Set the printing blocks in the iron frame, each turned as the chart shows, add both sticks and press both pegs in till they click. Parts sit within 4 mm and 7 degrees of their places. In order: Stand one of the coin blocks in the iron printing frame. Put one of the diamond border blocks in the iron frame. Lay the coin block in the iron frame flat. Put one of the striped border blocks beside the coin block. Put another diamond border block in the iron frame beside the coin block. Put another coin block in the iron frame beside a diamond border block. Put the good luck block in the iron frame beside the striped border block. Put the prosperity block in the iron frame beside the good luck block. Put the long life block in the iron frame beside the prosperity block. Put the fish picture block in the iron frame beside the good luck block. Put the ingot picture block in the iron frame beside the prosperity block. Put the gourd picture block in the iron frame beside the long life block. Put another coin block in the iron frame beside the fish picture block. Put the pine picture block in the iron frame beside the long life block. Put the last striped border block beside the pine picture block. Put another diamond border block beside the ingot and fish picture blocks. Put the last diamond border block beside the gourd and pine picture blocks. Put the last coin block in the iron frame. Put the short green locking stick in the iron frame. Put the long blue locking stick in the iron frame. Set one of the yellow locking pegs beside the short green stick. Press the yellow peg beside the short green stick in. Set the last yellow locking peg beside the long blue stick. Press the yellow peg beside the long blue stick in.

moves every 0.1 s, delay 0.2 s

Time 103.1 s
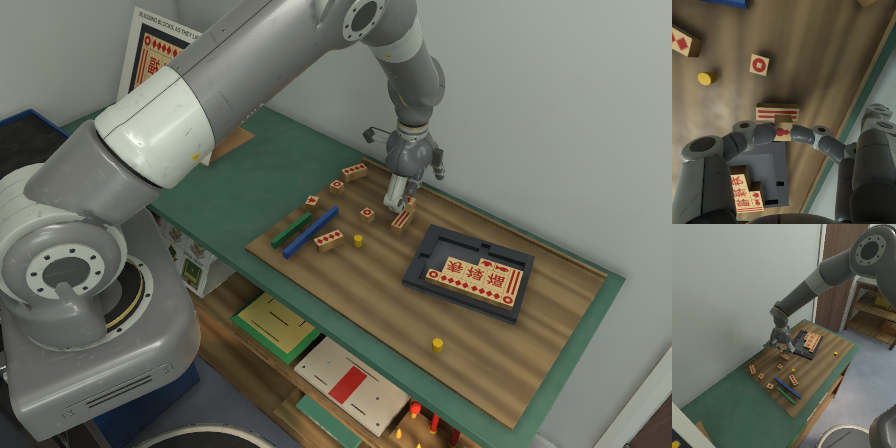C543 R544680459503600504565495576016t500478657i530611668m500518660r470608669e504546392

R513499484500537499500
R512500485500537500500
R513500486500538500500
R514500485500537500500
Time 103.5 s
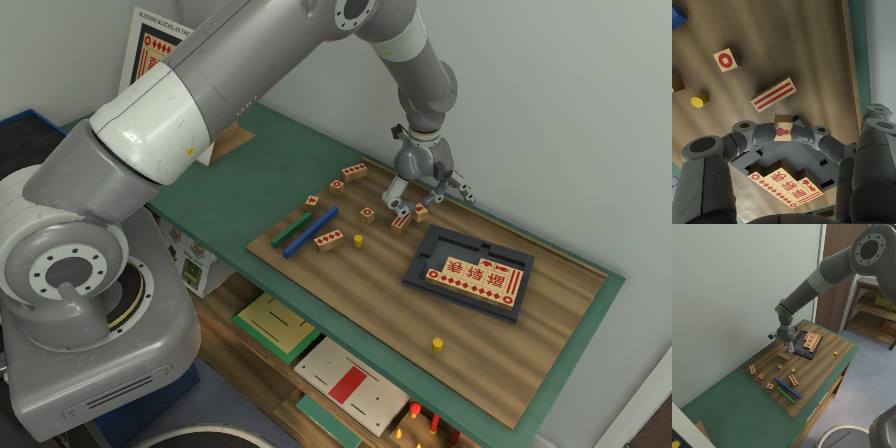C543 R550680452505600501596495528016t500478657i530611668m500518660r470608669e502545392

R513500485500537500500
R513500484500537500500
R513500485500537499500
R513500485500537499500
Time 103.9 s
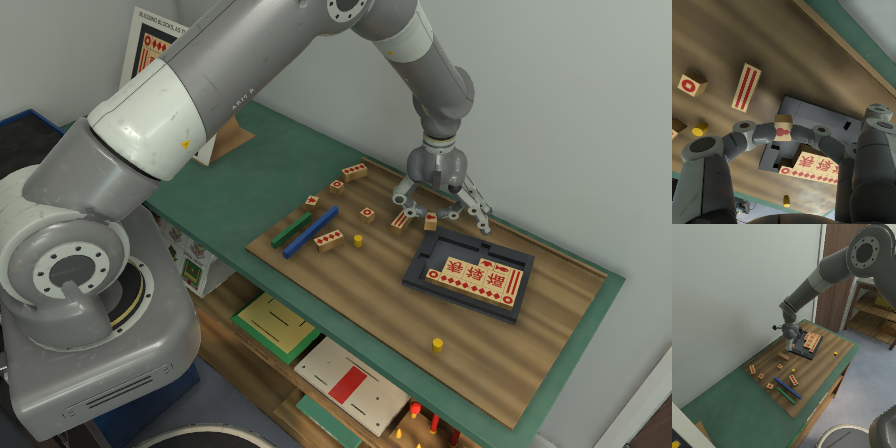C543 R556680445505600498595495470016t500478657i530611668m500518660r470608669e500545394

R513501485500537500500
R513501485500537500500e503505502
R514501484500537500500
R513501484500537500500
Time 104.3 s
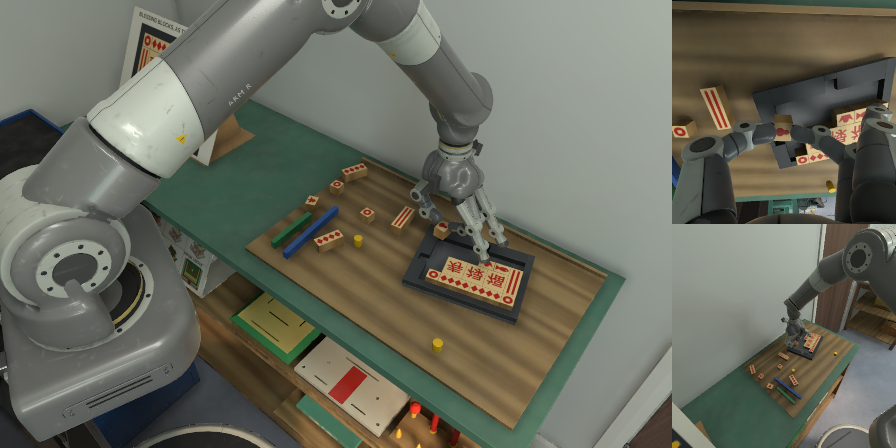C543 R562680439503600496563495422016t500478657i530611668m500518660r470608669e500546396

R513501485500537500500
R513500485500537500500
R513501484499536500500
R512502485499534500500
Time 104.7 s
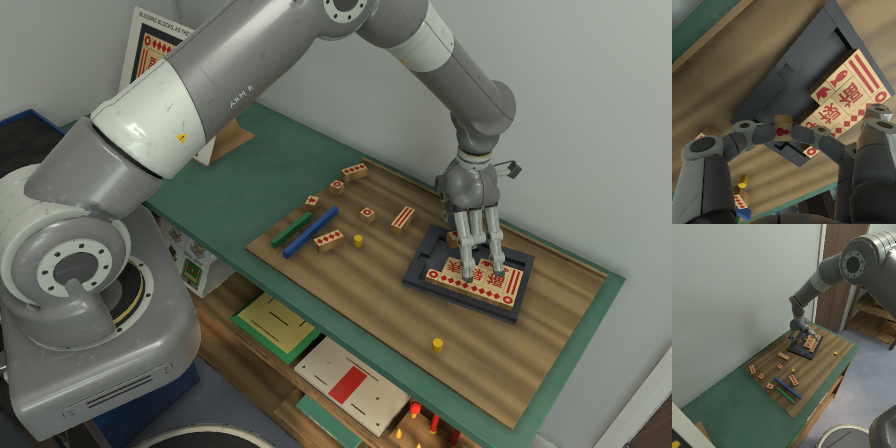C543 R568680432500600495509495401016t500478657i530611668m500518660r470608669e501549397

R510501489500528499500
R509501491500522499500
R506501493500515500500
R503501496500509500500
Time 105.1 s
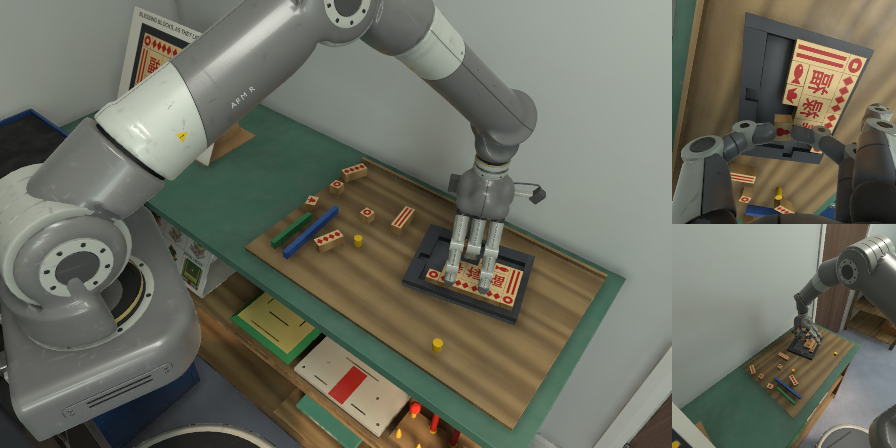C543 R572681426498600495465495407016t500478657i530611668m500518660r470608669e502552399

R502501498500504500500
R500502500
R500502500
hold
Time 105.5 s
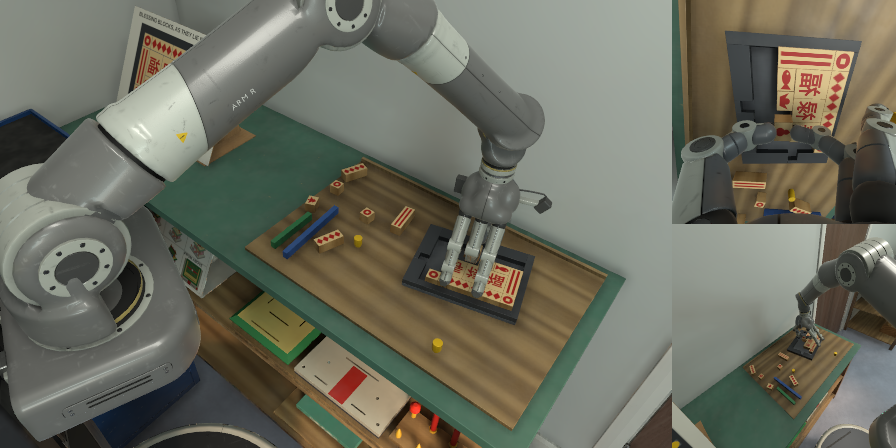C543 R573682425497600495457494410016t500478657i530611668m500518660r470608669e502553399

hold
R500507500
R501515500500501500500
R501516499
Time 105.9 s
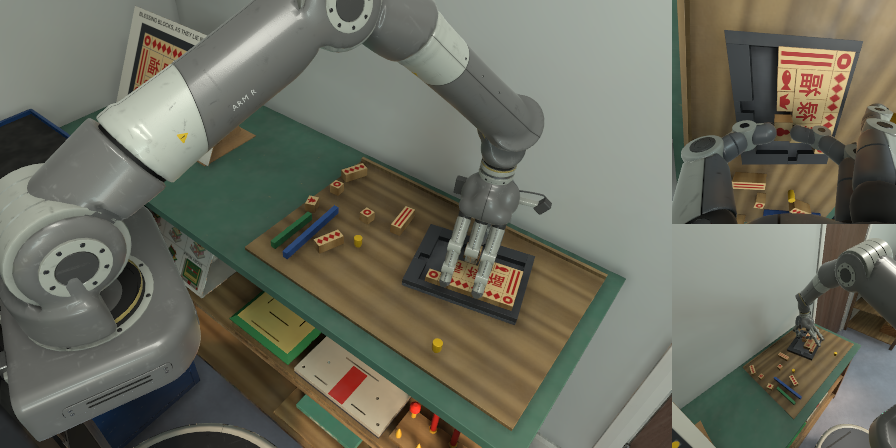C543 R573683425498600495457495410016t500478657i530611668m500518660r470608669e503554399

R500511499
R500506498
R501503497i500503498m500498499
Rt500501500i500501499m500499500
